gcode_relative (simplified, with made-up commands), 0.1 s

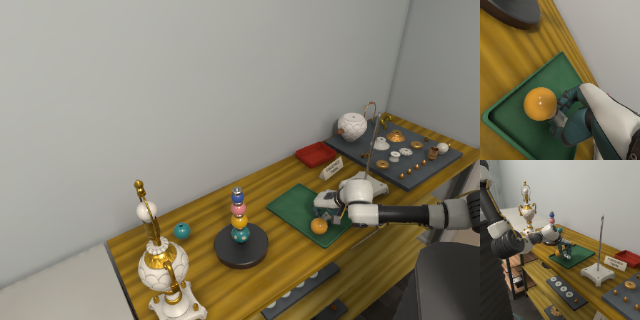R 337 -461 28, -9 -23 -97, 94 -35 -1, 26, tips 15 25 124, 24 65 125, 7 66 125, -10 43 56, -22 42 51. Base. Camera 302 373 855, 31 -75 -58, -94 -34 -6

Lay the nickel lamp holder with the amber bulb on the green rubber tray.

G91 G1 X0.4 Y0.0 Z0.7 A-0.1 B-0.1 C-0.2 S10.6
M100 (thumb) -1.2 -11.0 4.1
M100 (index) 0.9 5.0 1.5
M100 (middle) 0.5 5.2 2.4
